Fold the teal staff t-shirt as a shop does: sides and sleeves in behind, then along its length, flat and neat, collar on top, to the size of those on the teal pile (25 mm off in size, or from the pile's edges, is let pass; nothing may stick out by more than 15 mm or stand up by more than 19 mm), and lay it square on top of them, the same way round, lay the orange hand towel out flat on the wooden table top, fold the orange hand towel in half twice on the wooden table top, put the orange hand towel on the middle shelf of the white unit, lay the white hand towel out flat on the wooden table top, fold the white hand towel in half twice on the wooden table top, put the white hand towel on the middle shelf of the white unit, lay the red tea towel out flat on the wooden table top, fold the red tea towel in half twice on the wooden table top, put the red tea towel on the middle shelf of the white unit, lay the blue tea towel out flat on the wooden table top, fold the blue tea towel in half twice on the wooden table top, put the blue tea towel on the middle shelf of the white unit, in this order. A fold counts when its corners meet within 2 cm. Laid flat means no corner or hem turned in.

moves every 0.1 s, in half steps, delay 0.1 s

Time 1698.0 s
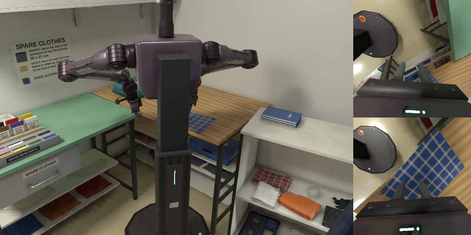C525 R525690669484597516471480594036e608601654 L452692648515596525468481593036e371609605

R506484516499486493500 L522496518501478477500
R506486516499486493500 L522496518503478479500
R507486517501486492500 L520498517501476480500
R506486516501486492500 L520498517500476479500
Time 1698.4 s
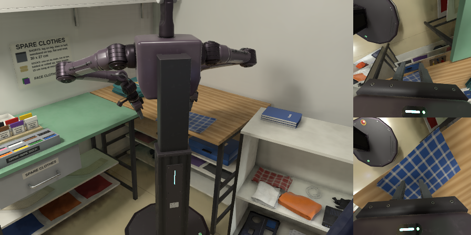C525 R527687673488598514460482590036e606600657 L457692652526592529449487585036e370610602

R505488517501486492503 L520498517501478477500
R502490517501486492500 L517496517503478479500
R502492517502486493500 L517496517503478479500
R502492517502486493500 L517498517503476479500
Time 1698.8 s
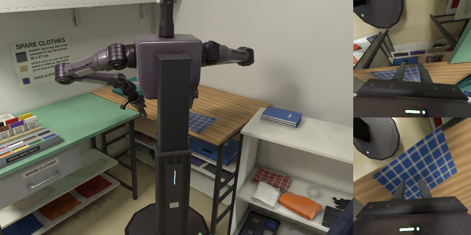C525 R528684677493599514450485585036e604600660 L461691657534587535434496575036e370611598

R502492520501486492500e483488523 L518498514501476477503
R500494521499486493500e479484524 L516498512501478477500
R499494520501486492500e480488523 L515498514503478479500
R499496520501486492500e477490523 L515498514503478479500
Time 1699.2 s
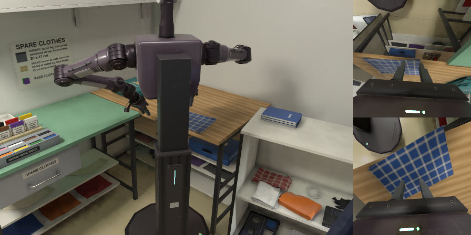C525 R528683682497599513440488579039e600597665 L464691660541580543422508562036e370612595

R499496520501486492500e477488523 L515498514501478477500
R499496520501486492500e479488521 L513500512501476477500
R497496521499486493500e478488520 L513498512503476479500
R497498521499486493500e478488520 L512498511501478480500
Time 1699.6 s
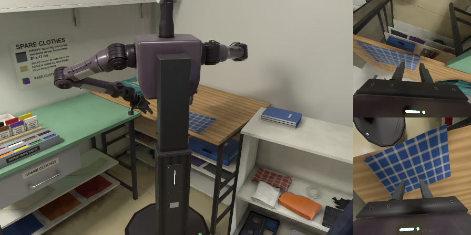C525 R527682688502599513430492571039e595594669 L468691664546572552414522545039e371615593

R497498521501486492503e478490520 L512498511501478480500
R497498521502486493500e473488518 L512500511503476479500
R496498520502486493500e476482518 L511500509501476477500
R496498520501486492500e472486520 L511498506501478477500
